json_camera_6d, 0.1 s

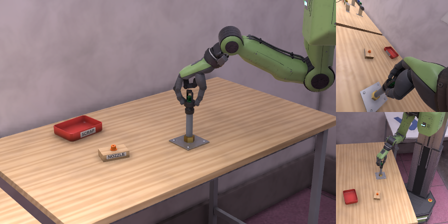R 66 -35 1687, -5 92 38, -95 -16 26, 27, tips 15 25 124, 24 67 125, 6 68 125, -10 40 61. Base. Camera 1528, 0 -93 -37
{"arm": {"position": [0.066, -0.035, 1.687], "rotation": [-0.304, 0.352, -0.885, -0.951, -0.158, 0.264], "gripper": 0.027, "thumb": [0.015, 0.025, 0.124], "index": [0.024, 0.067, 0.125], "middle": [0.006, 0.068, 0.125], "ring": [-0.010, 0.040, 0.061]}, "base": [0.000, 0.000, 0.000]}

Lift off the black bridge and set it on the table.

{"arm": {"position": [0.066, -0.035, 1.687], "rotation": [-0.303, 0.350, -0.886, -0.952, -0.156, 0.263], "gripper": 0.012, "thumb": [0.016, 0.039, 0.120], "index": [0.023, 0.060, 0.124], "middle": [0.006, 0.060, 0.123], "ring": [-0.010, 0.041, 0.058]}, "base": [0.000, 0.000, 0.000]}
